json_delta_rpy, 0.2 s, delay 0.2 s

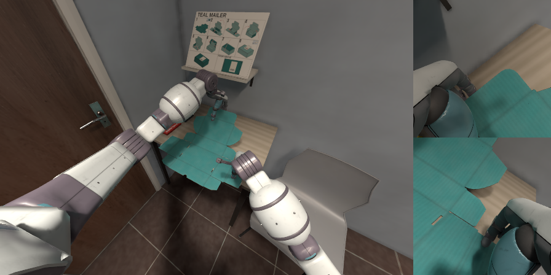R 631 2 803, 2 8 -100, 99 -12 1, 34, tips 20 21 153, 22 95 155, 9 54 93. L 906 168 942, -8 3 -100, -93 35 9, 69, tips 21 2 153, 21 -119 154, 8 -55 93. Base. Head 18 44. Camera 199 24 1425, 69 22 -69, 30 -95 0

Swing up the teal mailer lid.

{"right": {"grip": 0.37}, "left": {"position": {"x": -15.1, "y": 18.8, "z": 22.7}, "rotation": {"roll": 0.4, "pitch": 0.1, "yaw": -8.0}, "grip": 0.52}}
